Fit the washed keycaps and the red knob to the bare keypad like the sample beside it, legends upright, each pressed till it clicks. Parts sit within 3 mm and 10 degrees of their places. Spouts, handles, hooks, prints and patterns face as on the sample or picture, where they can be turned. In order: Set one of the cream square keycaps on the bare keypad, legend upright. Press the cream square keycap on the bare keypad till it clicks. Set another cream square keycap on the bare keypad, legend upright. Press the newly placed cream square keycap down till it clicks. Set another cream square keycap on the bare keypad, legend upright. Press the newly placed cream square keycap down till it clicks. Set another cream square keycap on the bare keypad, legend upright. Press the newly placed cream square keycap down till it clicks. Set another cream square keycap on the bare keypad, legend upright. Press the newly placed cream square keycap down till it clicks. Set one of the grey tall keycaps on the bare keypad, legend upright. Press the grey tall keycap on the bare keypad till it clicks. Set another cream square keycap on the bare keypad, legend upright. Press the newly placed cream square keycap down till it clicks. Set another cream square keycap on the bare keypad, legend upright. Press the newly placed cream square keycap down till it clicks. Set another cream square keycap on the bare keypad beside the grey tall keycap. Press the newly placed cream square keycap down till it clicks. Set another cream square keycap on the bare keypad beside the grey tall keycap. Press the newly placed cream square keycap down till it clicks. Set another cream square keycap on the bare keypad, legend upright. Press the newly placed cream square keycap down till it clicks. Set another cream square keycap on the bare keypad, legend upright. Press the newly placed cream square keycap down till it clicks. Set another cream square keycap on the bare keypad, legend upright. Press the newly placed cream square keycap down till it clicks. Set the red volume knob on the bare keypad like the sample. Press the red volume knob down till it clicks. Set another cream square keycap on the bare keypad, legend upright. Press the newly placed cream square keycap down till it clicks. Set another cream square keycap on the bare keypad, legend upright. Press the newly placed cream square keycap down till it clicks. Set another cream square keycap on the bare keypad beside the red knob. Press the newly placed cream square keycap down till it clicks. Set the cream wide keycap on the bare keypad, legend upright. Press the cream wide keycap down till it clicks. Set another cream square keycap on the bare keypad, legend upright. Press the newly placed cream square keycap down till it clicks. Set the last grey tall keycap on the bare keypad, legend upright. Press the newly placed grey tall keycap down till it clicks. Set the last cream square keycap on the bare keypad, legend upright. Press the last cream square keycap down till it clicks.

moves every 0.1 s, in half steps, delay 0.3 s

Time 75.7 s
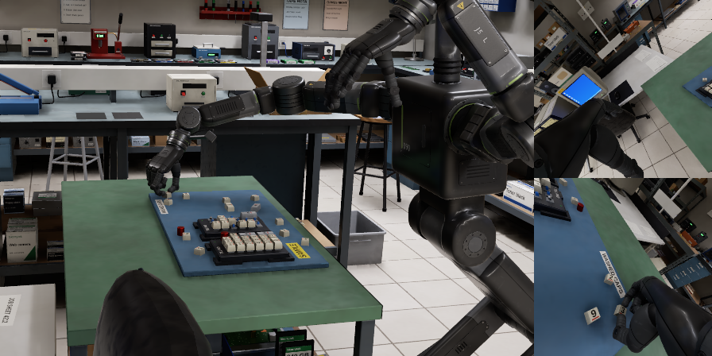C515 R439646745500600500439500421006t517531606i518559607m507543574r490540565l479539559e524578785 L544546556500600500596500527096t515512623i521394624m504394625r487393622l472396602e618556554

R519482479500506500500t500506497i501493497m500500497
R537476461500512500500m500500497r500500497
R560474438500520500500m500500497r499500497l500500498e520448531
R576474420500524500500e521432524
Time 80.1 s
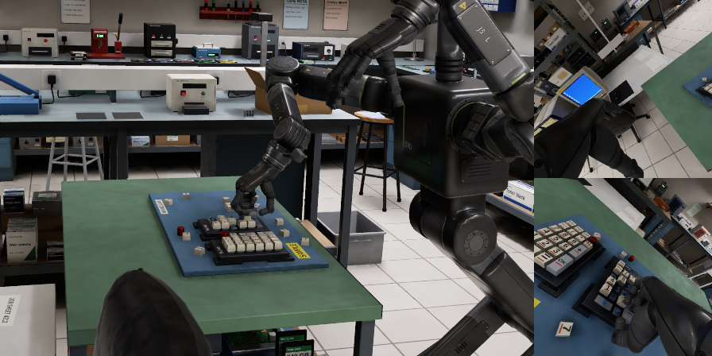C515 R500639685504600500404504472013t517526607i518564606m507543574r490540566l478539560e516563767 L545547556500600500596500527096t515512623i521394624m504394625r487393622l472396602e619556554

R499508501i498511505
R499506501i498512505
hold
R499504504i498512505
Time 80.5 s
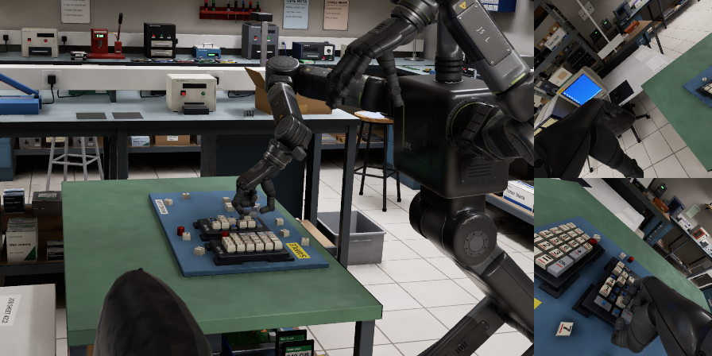C515 R501639685504600500404504472014t517525607i517565608m507544574r490540566l478539560e516563767 L545546556500600500596500527096t515512623i521394624m504394625r487393622l472396602e619556554

R499504504i498511504
R499502504i498511504
R500502503
R502500504i499508503
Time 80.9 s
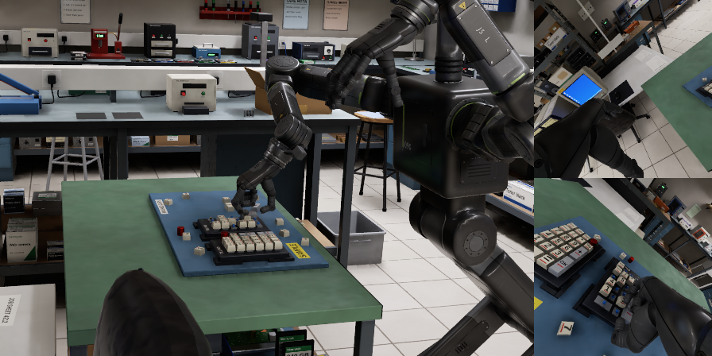C515 R501638685504600500404504472016t517525607i517569609m507544574r490540566l478539560e516563767 L545546556500600500596500527096t515512623i521394624m504394625r487393622l472396602e619556554

Ri499506502
R500500503i499504501
R498498506501502499500t500503500i500495499
R497494513501508499500t500502499i501494497l500500499
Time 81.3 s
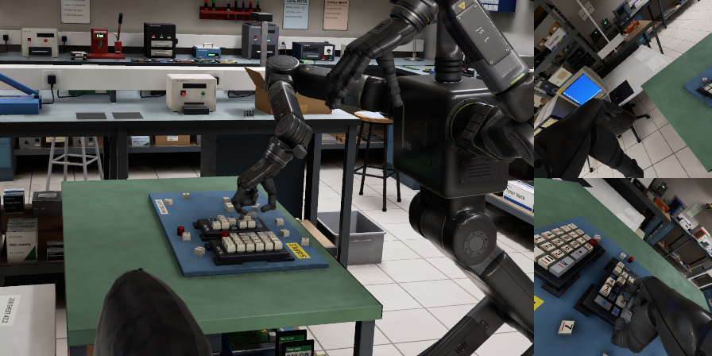C515 R501638685505600500404505472018t517525607i516574610m507544574r490540566l478539560e516562767 L545546556500600500596500527096t515512623i521394624m504394625r487393622l472396602e619556554

R492492527501518499500t500504499i502491496m500500497r500500498l501500497
R486492546500534497500t500505498i501493496r500500497e508492515
R478494564500548497500t500497500i500499500m500500501r500500501l500500501
R474498578501560499500t500497501l500500502
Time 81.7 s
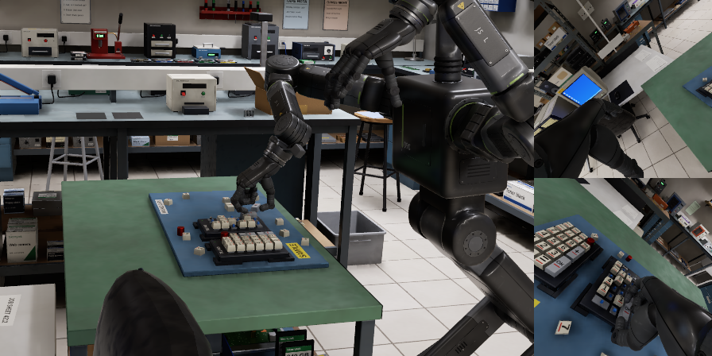C515 R500637687506600501403506478013t517527606i517568608m507544573r490540565l479539559e516562768 L544547556500600500596500527096t515512623i521394624m504394625r487393622l472396602e619556554

R471504587503566497500t500498501i500499501m500500502r500500501
R470506588501568496500i500500501m500500501r500500501e512502529
R469506590500568497500i500498499r499500500
R469508590500568497500i500501500
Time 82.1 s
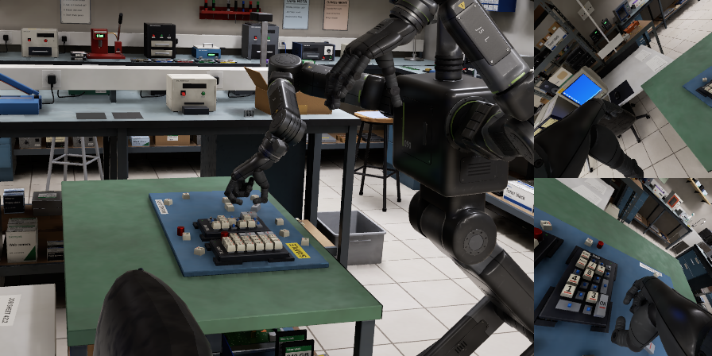C515 R495637702507600498402508517013t517527606i517566607m507543574r490540566l479539559e519562774 L544547556500600500596500527096t515512623i521394624m504394625r487393622l472396602e619555554

R470508588500568497500
R470510588500568497500
R471510587500566497500e513506525
R475512579500560497500
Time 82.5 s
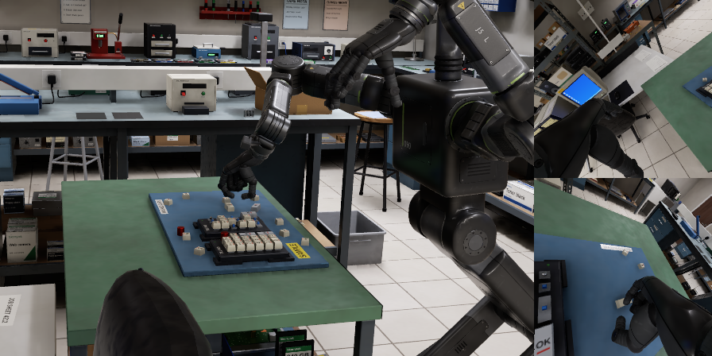C515 R488639719508599494421510561012t517528606i518566607m507543574r490540566l479539559e522564780 L544547556500600500596500527096t515512623i521394624m504394625r487393622l472396602e619555554

R478512564499548499500
R487512545500532500500
R494514524500518500500
R498520511500508500500
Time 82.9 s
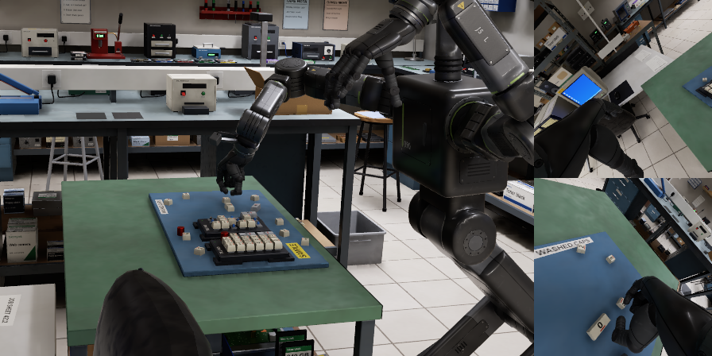C515 R483641735507599490453512587012t517528606i518566607m507543574r490540566l479539559e524566785 L544547556500600500596500527096t515512623i521394624m504394625r487393622l472396602e619555554

R500522503
R500514500
hold
hold
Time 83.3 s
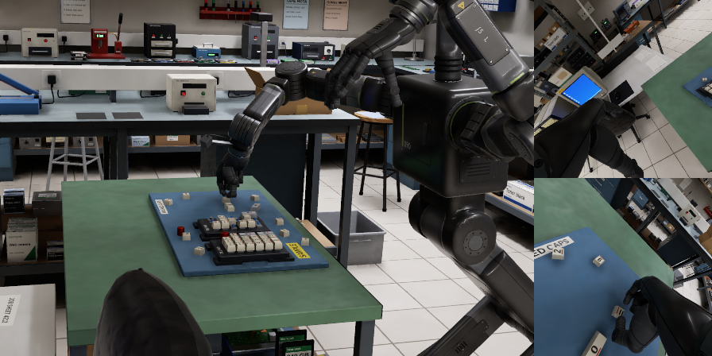C515 R482645738506599489461512591012t517528606i518566607m507543574r490540566l479539559e524568785 L544546556500600500596500527096t515512623i521394624m504394625r487393622l472396602e619555554

hold
Rt500504500i500496500
Rt500505500
Ri500495500
Ri500495500
Ri500495500
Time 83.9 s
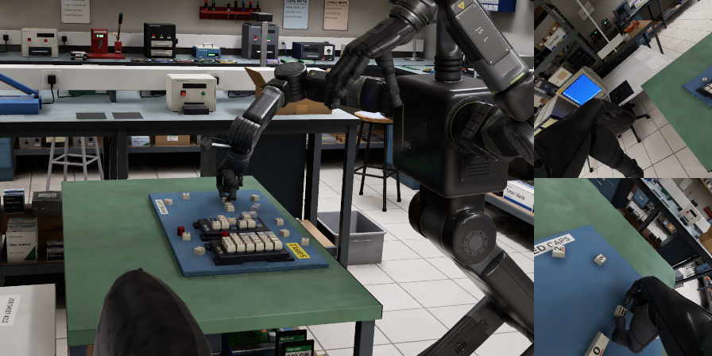C515 R482646738506599489460512591009t517529606i518564608m507543574r490540566l479539559e524569785 L544547556500600500596500527096t515512623i521394624m504394625r487393622l472396602e619555554

Rt500498500i500499500
Rt500500499i500498499m500500499
Rt501503498i501497498m500500497r501500497l500500498
R501498501t501505498i501495497l501500497
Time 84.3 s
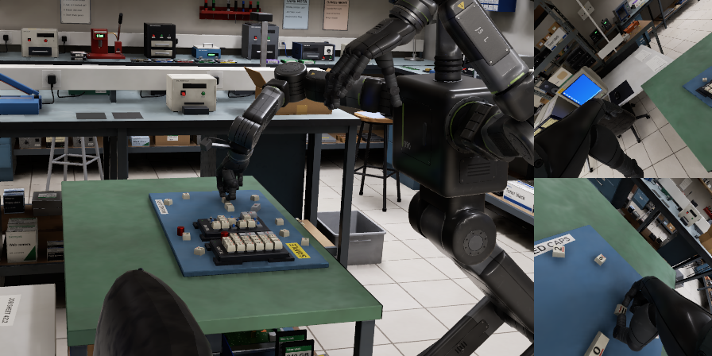C515 R482646738506599489460512591005t517532606i518560608m507543574r490540566l479539559e524569785 L544547556500600500596500527096t515512623i521394624m504394625r487393622l472396602e619555554

R501494501m500500497
R504488496501490499500t500506498i501493498m500500497r500500497l501501497
R507480483501470499500i501494498m500500497
R511474467500446500500t500506497m500500497r500500497l500500498e506480508
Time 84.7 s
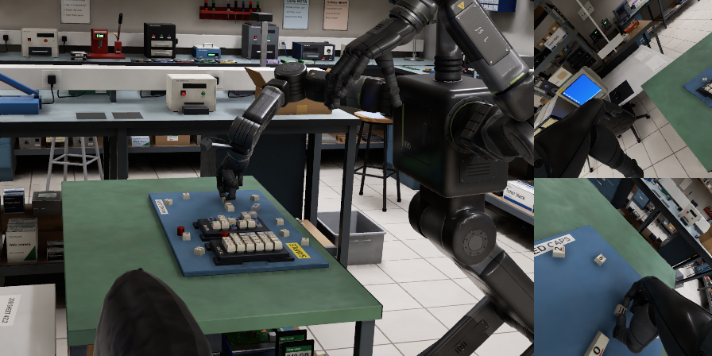C515 R482646738506599489460512591005t518532606i518560607m507543571r490540563l479539557e524568785 L544547556500600500596500527096t515512623i521394624m504394625r487393622l472396602e619555554

R517476454499426501500i501494497m500500497r500500497l500500498e508482509
R521480443499410501500e511486515
R522484439499404499500m500500497r500501497l500501498e512488516
R520488438499402499500e511490512
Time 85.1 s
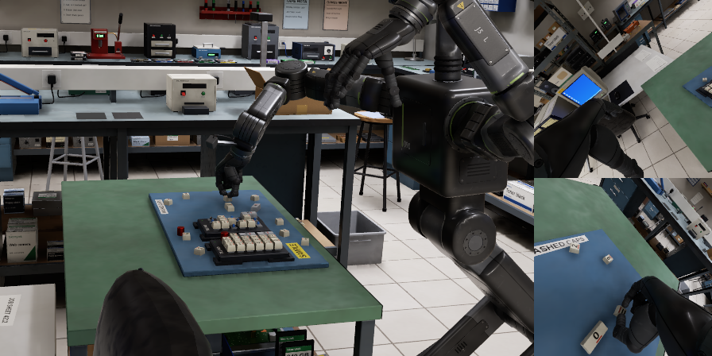C515 R483642733509599492438512577004t518532607i518559608m507544568r491540560l479540555e525565786 L544547556500600500596500527096t515512623i521394624m504394625r487393622l472396602e619556554

R520488438497402500500e512492516
R522490439497402500500m500501498r499501499l500501499e511498515
R523488438497402500500e508492509
R523488438499402499500
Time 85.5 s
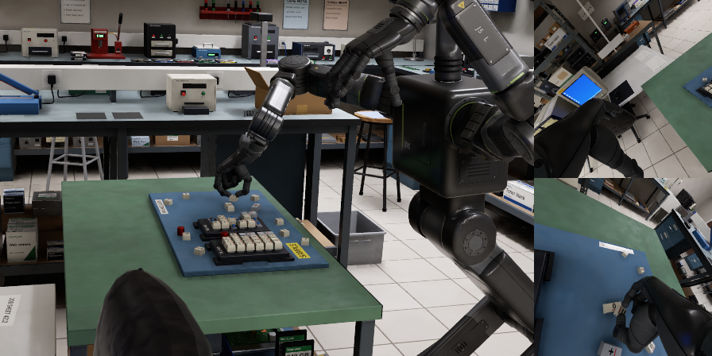C515 R488639721513599499403513521004t518532607i518559608m507544565r491541557l479541552e527563789 L544546556500600500596500527096t515512623i521394624m504394625r487393622l472396602e619556554

R522488436499400499500t500507496m500501499r500501499l500501499
R522488436497400500500
R523488438497400500500e484486473
R523488438499402499500e476490460
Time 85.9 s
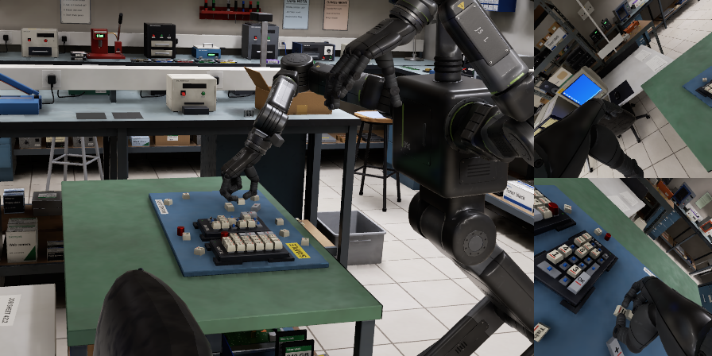C515 R492637708511599507412513454005t518532607i518559608m507545563r490541557l478542552e527562789 L544546556500600500596500527096t515512623i521394624m504394625r487393622l472396602e619556554

R522488439499404499500
R520492441499406499500
R519490445499410499500
R519498455499424499500
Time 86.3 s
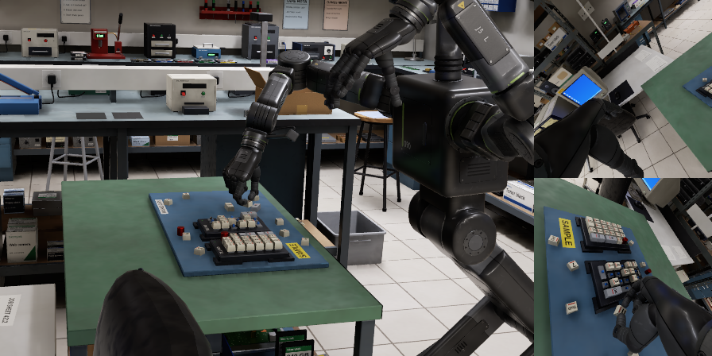C515 R497635695505599513462513409005t518532607i518559608m507545562r490542556l478542551e523561782 L544547556500600500596500527096t515512623i521394624m504394625r487393622l472396602e619556554

R514510469497446500500
R508518485497470500500
R505512497
hold
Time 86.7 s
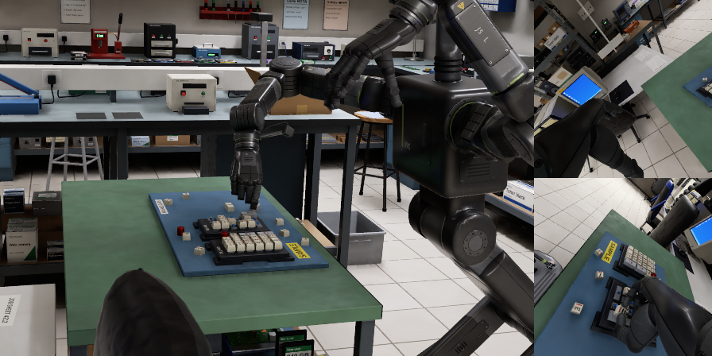C515 R500634685498599513518513402005t518532607i518559608m507545562r490542556l478542551e518566772 L544547556500600500596500527096t515512623i521394624m504394625r487393622l472396602e619556554

R501498501500500500500
R500498503
Rt499506496i501494497r500501500
R500506503t500503499i501497499e500496500
